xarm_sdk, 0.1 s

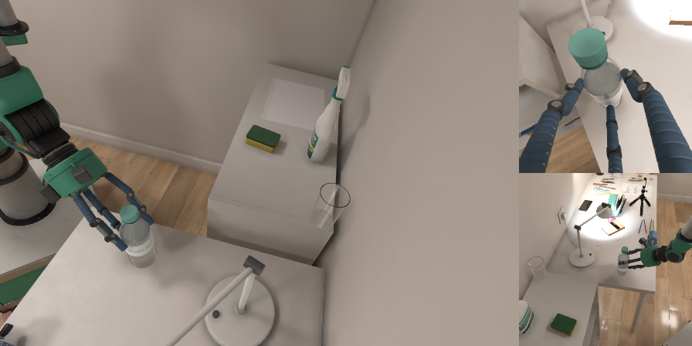R 648 304 9, 67 33 -67, 68 -63 37, 72. Camera 1034 287 619, -50 45 -74, 54 83 15
arm.set_servo_cartesian([647.5, 303.7, 8.7, 150.7, -40.1, 67.1])
arm.set_gripper_position(476)

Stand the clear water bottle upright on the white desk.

arm.set_servo_cartesian([646.7, 303.4, 7.0, 150.6, -40.2, 67.1])
arm.set_gripper_position(415)
